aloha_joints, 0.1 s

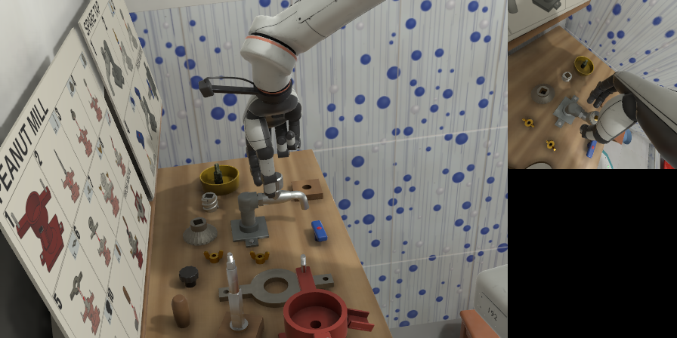R joints 48 17 107 -39 52 54, 406 -448 102, 4 24 -97, -16 -96 -24, 56, tips 21 25 177, 33 103 178, 9 103 178, -14 57 93, -31 55 85. Torso joints 464. Base. Camera 654 479 668, -21 -85 -49, -96 28 -9
[0.846, 0.296, 1.859, -0.683, 0.904, 0.937, 0.41, 0.021, 0.025, 0.177, 0.033, 0.103, 0.178, 0.009, 0.103, 0.178, -0.014, 0.057, 0.093, -0.031, 0.055, 0.085, 0.464, 0.000, 0.000, 0.000]

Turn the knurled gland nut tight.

[0.809, 0.210, 1.994, -0.834, 0.754, 1.056, 0.34, 0.021, 0.032, 0.176, 0.033, 0.100, 0.178, 0.009, 0.101, 0.178, -0.014, 0.057, 0.093, -0.030, 0.055, 0.085, 0.464, 0.000, 0.000, 0.000]
